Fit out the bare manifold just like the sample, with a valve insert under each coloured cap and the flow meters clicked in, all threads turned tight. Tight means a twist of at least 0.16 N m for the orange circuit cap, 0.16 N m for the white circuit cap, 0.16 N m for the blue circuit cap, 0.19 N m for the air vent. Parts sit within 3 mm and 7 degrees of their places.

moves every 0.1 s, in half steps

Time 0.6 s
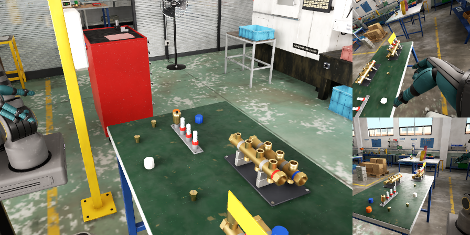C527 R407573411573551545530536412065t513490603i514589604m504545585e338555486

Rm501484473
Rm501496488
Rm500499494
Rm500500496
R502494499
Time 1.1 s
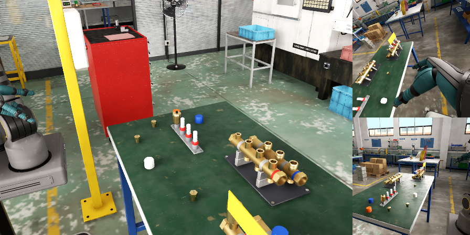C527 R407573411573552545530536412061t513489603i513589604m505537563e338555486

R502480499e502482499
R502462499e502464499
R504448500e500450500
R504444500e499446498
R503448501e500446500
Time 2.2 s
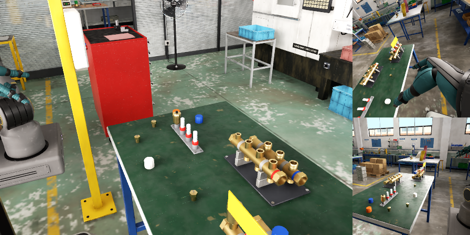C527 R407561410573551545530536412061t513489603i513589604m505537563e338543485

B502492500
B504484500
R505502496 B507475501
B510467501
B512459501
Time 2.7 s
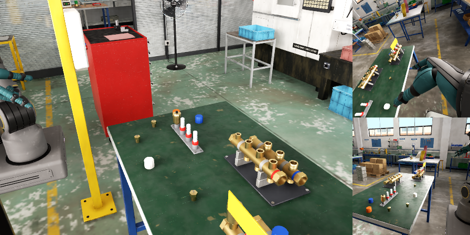C527 R414561403573552546530536412061t513489603i513589604m505537563e344543477

B514452501
B515446501
B517441501
B518437502
B519434502
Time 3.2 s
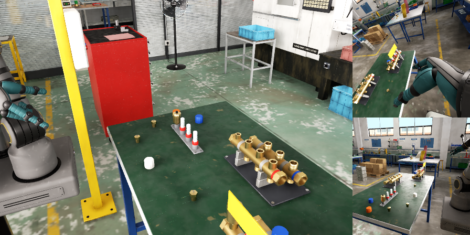C527 R432561379572552546530536412061t513489603i513589604m505537563e363543453

B520432502
B520431501
B520432501
B519433502
B518435502
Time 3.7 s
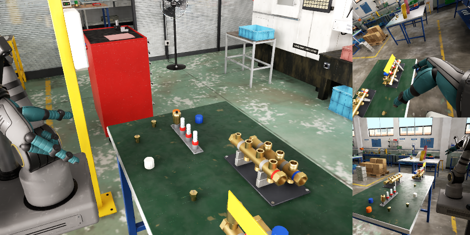C527 R456561349572552546531536412061t513489603i513589604m505537563e385543423

B517439501
B516445501
B515450501
B513456501
B511464501
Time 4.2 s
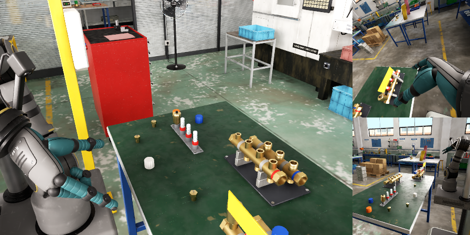C527 R474561325572552547531536412061t513489603i513589604m505537563e404543399

B508472501
B505480501
B503489500
hold
hold
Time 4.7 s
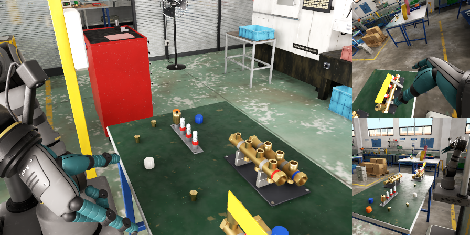C527 R480561318572552547531536412061t513489603i513589604m505537563e409543392

hold
hold
hold
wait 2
R505502502501500502500
R512508508504498505500
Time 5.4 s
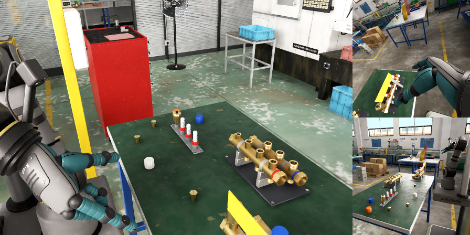C527 R480561318572552547531536412061t513489603i513589604m505537563e409543392

R525518518510496509500e498498490
R538530530514494514500e495498483
R550540544519490520500e493498477
R561552560522488528500e495498472
R567562575522488534500e499496466
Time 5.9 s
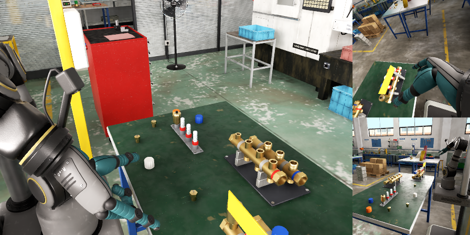C527 R487567325564554556531548418061t513489603i513589604m505537563e409542389

R570570588521488541500e501496461
R568574600517490547500e504494457
R562578611510490552500e510494455
R555580620502492553500e514494454
R548580625491492553500e521494455
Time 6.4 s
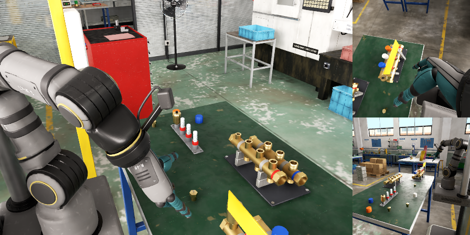C527 R499583346539564566517565426061t513489603i513589604m505537563e410541380

R538574627479494549500e525496455
R531568625470496542500e531496459
R524560624459496532500e533496465
R519550622454496519500e538494472
R516538621450494505500e539494478
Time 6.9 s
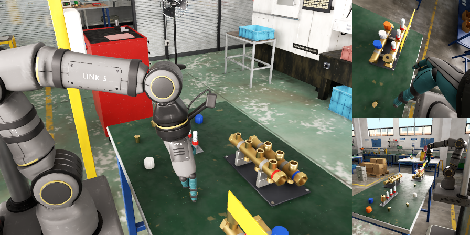C527 R505598372515585550502550414061t513489603i513589604m505537563e416540372

R514526620449492492500e541496484
R512516620453490480500e539496489
R509506619458486470500e536498494
R505498619465484460500e532496500
R500490618473482455500e529498503
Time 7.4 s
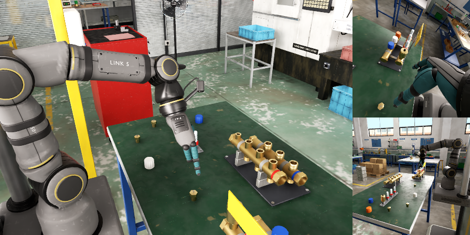C527 R507602396525594521514518403061t513489603i513589604m505537563e424539370

R492486615481480454500e524498506
R489482606489480457500e519498505
R485482597494480459500e516498507
R483482582499482466500e513498506
R484484567501484471500e509500505
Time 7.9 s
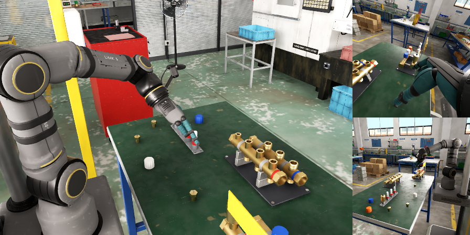C527 R505598417551584517530502405061t513489603i513589604m505537563e428539372

R487488548503488480500e505500502
R491492532503492486500
hold
hold
hold
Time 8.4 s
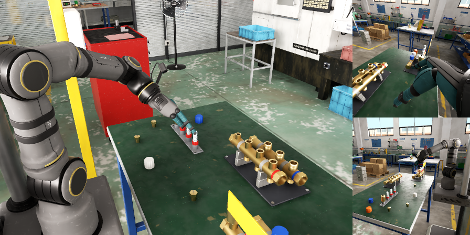C527 R503596424558579522535500406061t513489603i513589604m505537563e429539372

hold
hold
hold
R504500499
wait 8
R501510493499500503500t500503501i500498501
R500524489499498507500t500508501i500492501
R501552480496498512500t500511501i500489501
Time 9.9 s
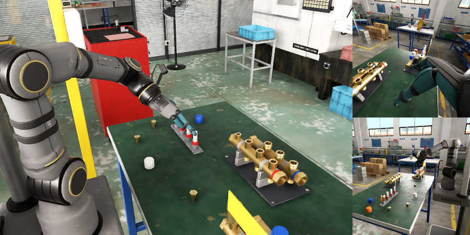C527 R504598423557579521535500407056t513492604i513586605m505537563e429539372

R501576476494496517500t500512500i500488500
R502604473491496521500t500511500i500492499
R505620474490496523500t500512500i500492499
R501628471490496523500t500504500i500493500
R497626467492496523500t500509500i500491500m500500499
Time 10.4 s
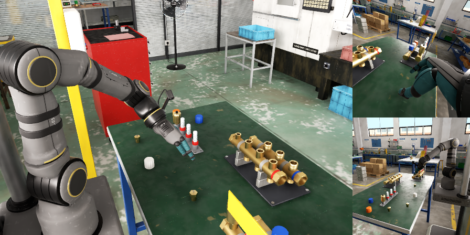C527 R503619418545588518538499408031t513509605i513570605m505537563e432538379

R488614460495496519500t500501500i500498500
R480598456495496515500t500503500i500496500
R480572461496498512500t500503500
R484548470t501511498i501488498m500500499
R491526482t500501500i500499500m500500501
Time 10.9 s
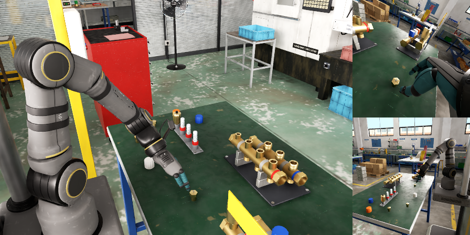C527 R500638411535592515540500408021t513516604i513562605m505537562e435539386

Rt499499500
Rt499497501i499505501m500500501
hold
hold
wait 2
R504502500500506500500
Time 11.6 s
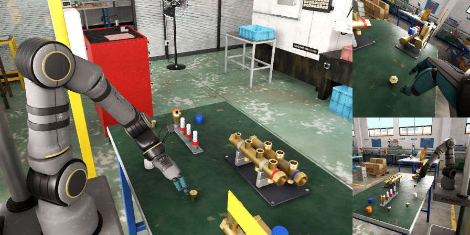C527 R499639410534593515540500408022t513515605i513564605m505537563e435539386

R509508505500514500500
R517516510498532501500
R524524516498544501500
R528530517500548500500
R528532517500544500500
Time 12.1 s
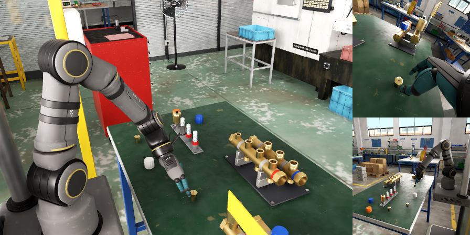C527 R503644412537593506516500401022t513515605i513564605m505537563e440542398

R525530509500532500500e527528562
R522526506
R516520502
R511514500
hold
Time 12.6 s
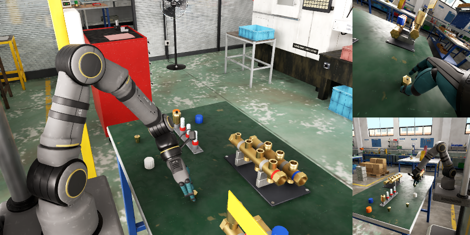C527 R507648413537593501505499400022t513515605i513564605m505537563e445547407

R504502499
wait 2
R502500499500502500500t500507500i500495500
hold
Rt500507500i500495500
Rt500506500i500495500
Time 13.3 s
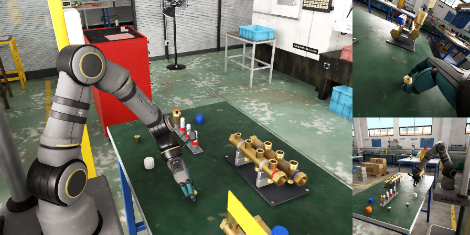C527 R507648413537593501504499400014t513521605i513559605m505537563e445547408

Rt500505500i500495500
Rt500505500i500494500
R502500499501502502500t500501500i500494500
R502498499t500504499i500496499
R502492499t501509497i501492497m500500498
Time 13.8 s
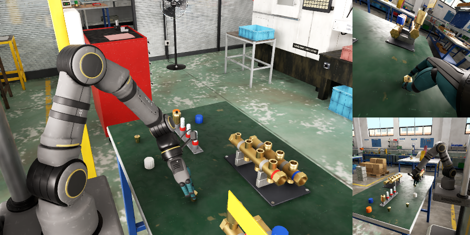C527 R507648413537593501504500400009t513524605i513555606m505537563e445547408

R502482499t501513496i501490496m500500497
R504458499
R509432501t501512496i502489497m500500497
R519400503500496500500
R532378504500494500500m500500497
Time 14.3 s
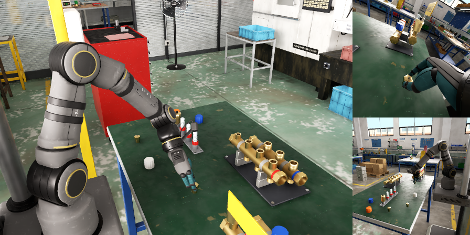C527 R508639413537593501504500400007t513526604i513555605m505537559e442544402

R556376510499490498500
R581390513499486498500
R613418519500480500500m500500498
R637442525500476500500
R655462526500472500500
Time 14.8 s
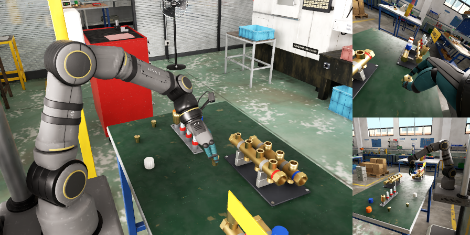C527 R525618417536593505515500401007t513527604i513555605m505537555e444543399

R664474527499472498500m500500498
R668484525501470497500
R669494523501470497500
R668504521501468497500
R665514518501470497500
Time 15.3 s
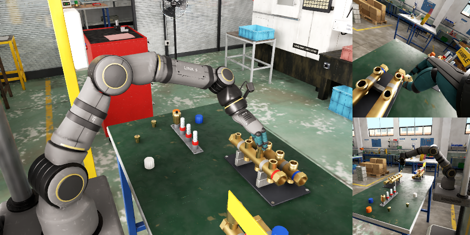C527 R559614423534593512534500406007t513527604i513555605m505537554e462555409

R646528515501472497500
R621540512501478497500
R585544507501484497500
R552538505
R525524503
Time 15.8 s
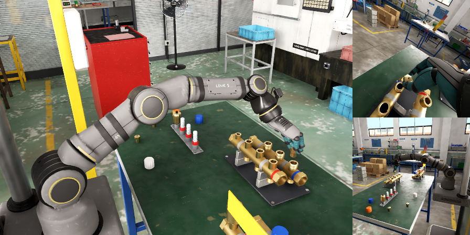C527 R582621425532593517548500412007t513527604i513555605m505537554e480575409

hold
R503504501502498499500
hold
R499500498
hold
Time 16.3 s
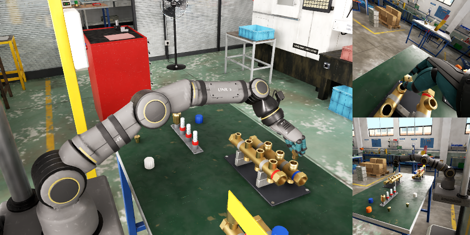C527 R583623426532593518549500413007t513527604i513555605m505537554e481576409

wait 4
R500498500
hold
hold
hold
R500500500
R498504501
R498512501
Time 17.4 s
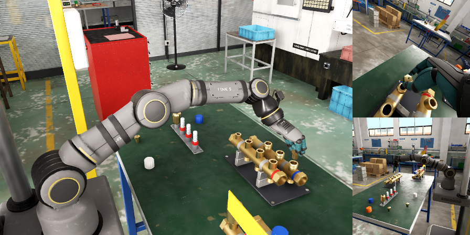C527 R583623426532593518549500413007t513527604i513555605m505537554e481576409

R499518503
R499524503
R498528501
R499530498
R499528498
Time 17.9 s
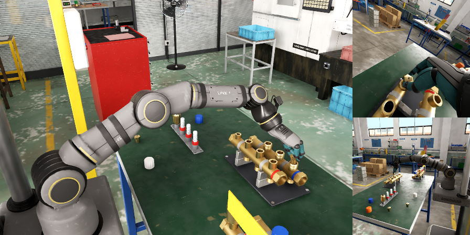C527 R583628426532593518549500413007t513527604i513555605m505537554e481577410

R500524500t500510497i501488496m500501499
R500516500
hold
hold
hold
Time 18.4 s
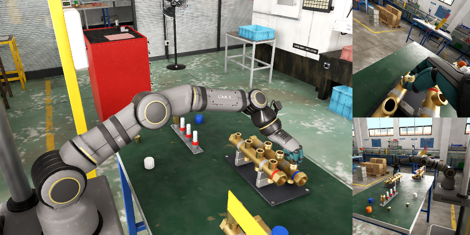C527 R583631426532593518549500413007t513527604i513555605m505538553e481578410

R499500498t501508498i502491498
Rt500503499i500497499
R500500500500502500500t500499500i500501500
Rt500499500i500501500
Rt500498500i500501500
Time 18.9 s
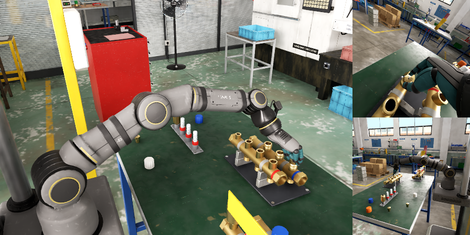C527 R583631426532593518548500412010t512525604i513557605m505538553e481578410

Rt500498500i500502500
Rt500493500i500506500m500500501
Rt500491500i500507500m500499505
Ri500504500m500500505
Rm500500505
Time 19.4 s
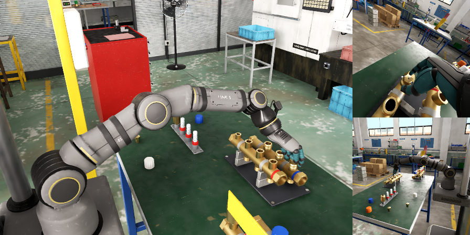C527 R583631426532593518548500412021t512516604i512564605m505538557e481579411

Rm500500505
R499496498
R499488496m500499503
R493476499
R484464504500498500500
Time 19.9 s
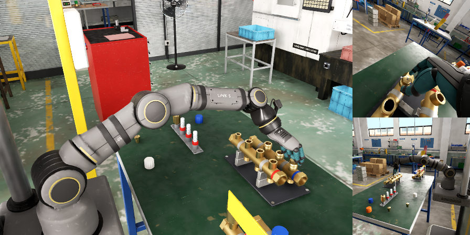C527 R582629426532593518548500412022t512515604i512564605m505536562e481578410

R467456520501494497500
R445456539501490497500
R420460564501484497500
R399468586501480497500
R384474598501476497500
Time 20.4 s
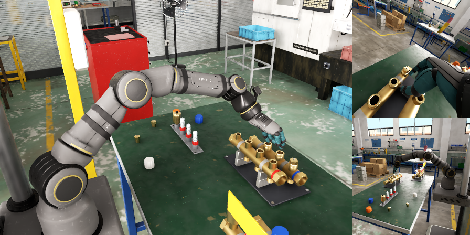C527 R568621438533592521556499417022t512515604i512564605m505536562e470565413

R378478603502474499500
R372482599502474499500
R369486593504474499500
R363490589504474499500
R362492586504474499500
